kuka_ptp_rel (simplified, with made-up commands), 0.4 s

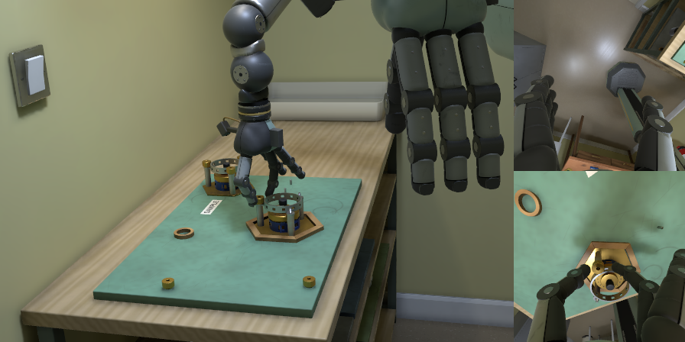R joints 91 53 -118 108 -63 -8 -83, 459 -299 83, 0 0 -100, -69 -72 0, 32, tips 0 -23 145, 23 102 129, 0 27 148, -23 102 130. L joints 0 130 4 126 -66 33 -135, 378 412 383, 0 0 -100, 0 -100 0, 126, tips 0 76 145, 23 -74 147, 0 -74 147, -23 -74 147. Torso joints 860. Base. Camera 543 924 540, -6 -95 -32, -99 9 -6

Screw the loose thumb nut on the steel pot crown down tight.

R: PTP_REL {A1 3.70, A2 -1.03, A3 -4.71, A4 0.79, A5 2.22, A6 1.24, A7 -24.19}
R: GRIP(26.7)
R: SET_thumb({thumb_x 0.0, thumb_y 1.4, thumb_z -0.7})
R: SET_middle({middle_x 0.0, middle_y -8.5, middle_z -1.5})
R: SET_ring({ring_x 0.0, ring_y 1.2, ring_z -1.2})
L: PTP_REL {A1 0.37, A2 0.20, A3 0.04, A4 -0.15, A5 -0.24, A6 0.49, A7 -0.22}
SET_torso({t1 -3.2})
